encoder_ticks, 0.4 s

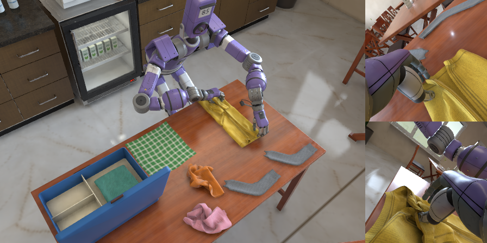R joints 88 57 -67 132 82 -35 -16, 393 -1 41, 8 41 -91, 16 90 41, 31, tips 15 24 125, 21 70 125, 4 70 125, -13 69 122. L joints 112 18 -74 68 50 -64 38, 712 26 32, 3 -1 -100, -97 24 -3, 30, tips 15 -24 125, 21 -69 125, 4 -69 125, -13 -70 122. Torso joints 262. Base. Camera 1343 -1045 1486, -49 41 -77, 61 79 3
3049,2693,1282,3552,2984,1647,1861,31,15,24,125,21,70,125,4,70,125,-13,69,122,3327,2250,1207,2821,2622,1325,2480,30,15,-24,125,21,-69,125,4,-69,125,-13,-70,122,262,0,0,2048

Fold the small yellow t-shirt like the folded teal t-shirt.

3120,2685,1308,3590,2929,1537,2025,30,15,24,124,21,70,125,4,70,125,-13,69,122,3352,2273,1228,2856,2665,1288,2438,30,15,-24,124,21,-70,125,4,-69,125,-12,-70,122,262,0,0,2048
